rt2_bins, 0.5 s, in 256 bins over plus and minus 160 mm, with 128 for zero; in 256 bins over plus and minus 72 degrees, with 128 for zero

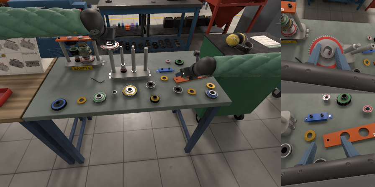R 760 -322 80, 69 12 -71, 17 -99 0, 65. L 856 88 249, 69 -16 -71, -22 -97 0, 38. Base. Head -6 45. Camera 144 -10 578, 69 -7 -72, -10 -100 0

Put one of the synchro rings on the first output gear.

0 106 36 123 128 128 128 105 143 61 128 128 128 131 255 128 128 128 128 128
